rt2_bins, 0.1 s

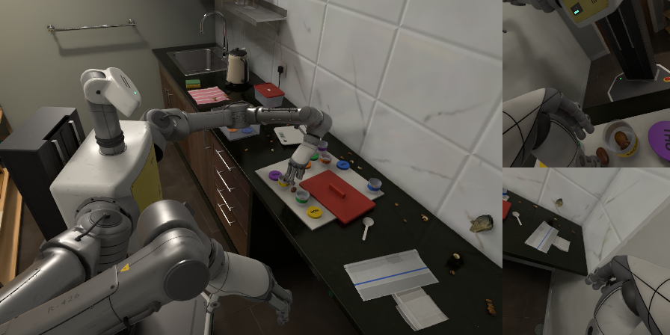R 402 -380 316, 0 0 -100, 100 0 0, 104, tips 9 -10 133, 25 112 135, 6 113 135, -11 113 131. L 591 268 75, 0 0 -100, 57 82 0, 32, tips 15 -27 134, 26 -75 135, 7 -75 136, -11 -43 71. Base. Camera 389 -676 855, 3 79 -61, 100 0 4

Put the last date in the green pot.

0 128 128 128 128 128 128 0 128 128 128 128 128 128 128 128 128 128 128 128 129 128 119 128 128 128 177 128 128 128 128 128 128 128 128 128 128 128 128 128 128 128
